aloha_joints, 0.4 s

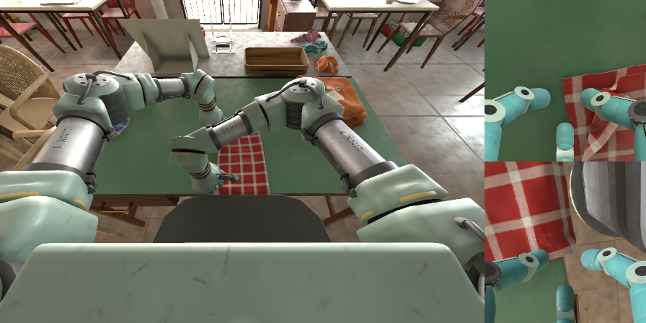R joints 84 -8 -104 106 -129 102 123, 309 98 850, 0 -11 -99, -78 63 -7, 36, tips 0 -26 147, 22 13 147, -22 13 147. L joints 86 20 -108 69 -106 79 -39, 592 118 829, 0 -8 -100, 43 -90 7, 34, tips 0 25 147, 21 -13 147, -22 -13 146. Torso joints 368. Base. Head 0 58. Camera 96 2 1388, 53 0 -85, 0 -100 0
[1.497, 0.348, -1.878, 1.202, -1.857, 1.386, -0.678, 0.24, 0.000, 0.025, 0.147, 0.021, -0.013, 0.147, -0.022, -0.013, 0.146, 1.459, -0.143, -1.821, 1.844, -2.253, 1.780, 2.141, 0.25, 0.000, -0.026, 0.147, 0.022, 0.013, 0.147, -0.022, 0.013, 0.147, 0.368, 0.000, 0.000, 0.000, -0.001, 1.012]

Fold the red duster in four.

[1.556, 0.373, -1.912, 1.277, -1.889, 1.442, -0.593, 0.27, 0.000, 0.028, 0.147, 0.023, -0.013, 0.147, -0.023, -0.013, 0.147, 1.494, -0.049, -1.770, 1.980, -2.252, 1.748, 2.119, 0.29, 0.000, -0.028, 0.147, 0.025, 0.014, 0.147, -0.024, 0.014, 0.147, 0.368, 0.000, 0.000, 0.000, -0.003, 1.010]
